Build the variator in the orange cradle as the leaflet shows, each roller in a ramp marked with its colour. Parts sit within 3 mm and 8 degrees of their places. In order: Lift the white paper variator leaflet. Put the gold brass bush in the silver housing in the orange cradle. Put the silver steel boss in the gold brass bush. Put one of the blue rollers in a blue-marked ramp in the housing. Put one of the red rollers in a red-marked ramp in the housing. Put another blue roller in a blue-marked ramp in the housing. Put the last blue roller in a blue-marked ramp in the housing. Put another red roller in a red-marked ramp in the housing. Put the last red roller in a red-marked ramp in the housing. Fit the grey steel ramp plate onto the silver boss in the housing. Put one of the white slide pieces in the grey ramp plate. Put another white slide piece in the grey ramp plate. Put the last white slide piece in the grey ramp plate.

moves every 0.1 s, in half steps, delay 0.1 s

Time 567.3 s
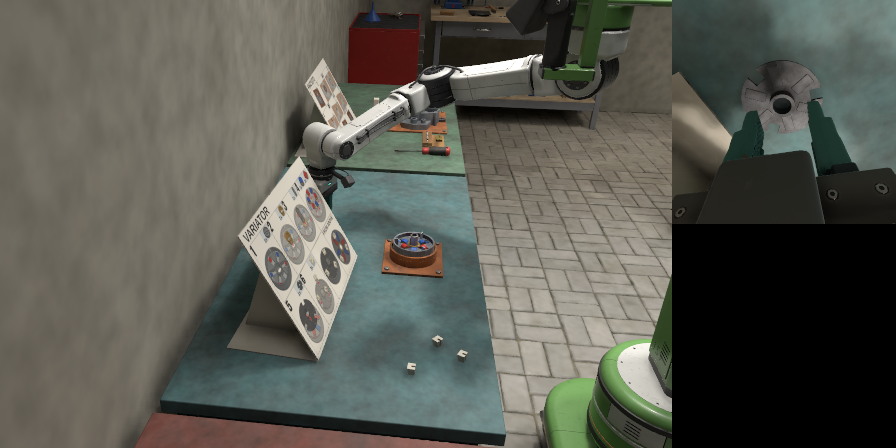C528 R490695615500600500545500589044e566610646

R502542497
R502540501
R500526500
R500512500
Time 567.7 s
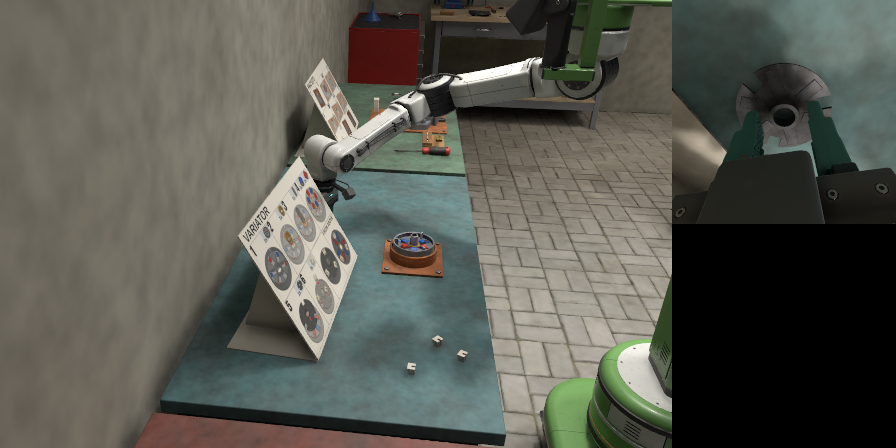C528 R490703614500600500545500589044e566615644

hold
R500500500
R500500500501500498460
R500500500501500498460
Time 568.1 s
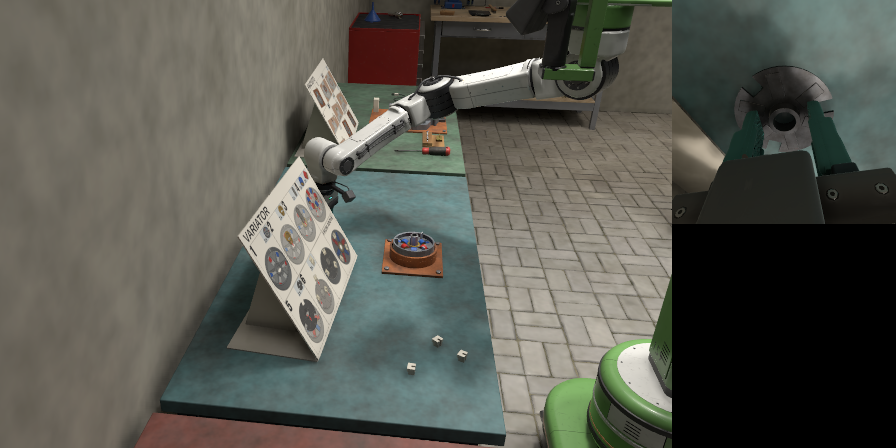C528 R490704614500600500545500589044e566616643

R500498500500500500460
hold
R500498500500500500464
hold
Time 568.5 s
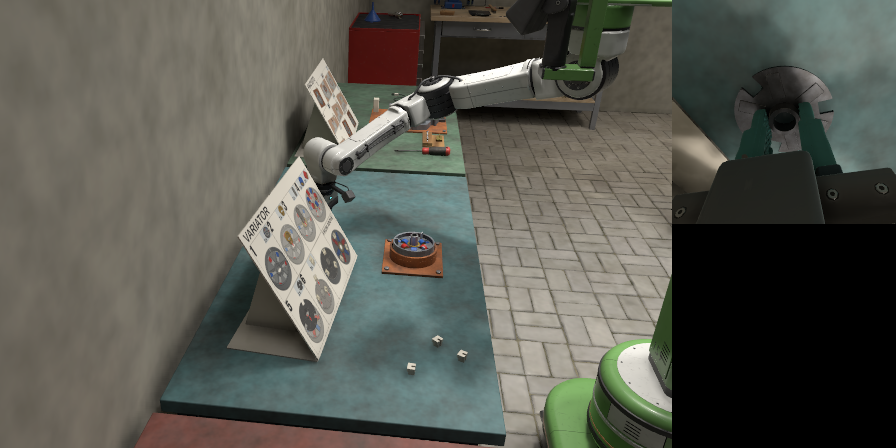C528 R490704614500600500545500589029e566616643

hold
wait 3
R500486500
R504466498e499474514
R519436492500502500500
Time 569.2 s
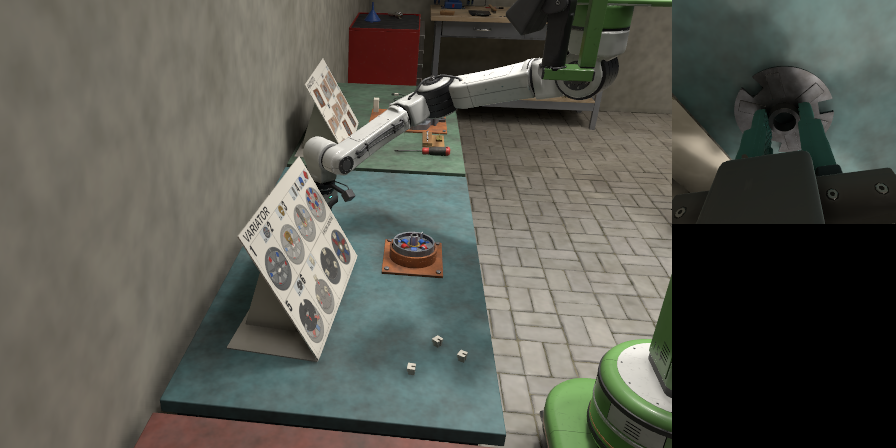C528 R490702614500600500545500589028e566615643

R539416484500504500500
R567412470500506500500
R592424457500508500500e539462559
R609450447500508500500e541472553
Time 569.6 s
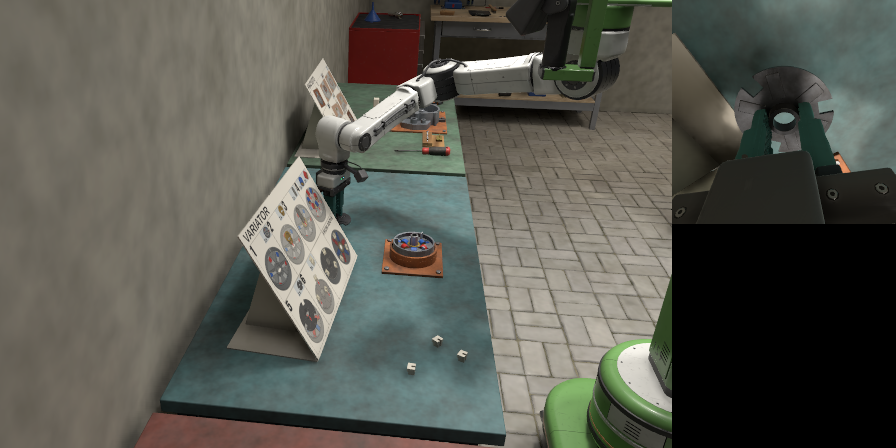C528 R498688610500600500547500588028e570607652

R619476444498510499500e537494540
R622492444500510497500e534510531
R622498444500510497500e531512526
R619500444498510499500e526514519
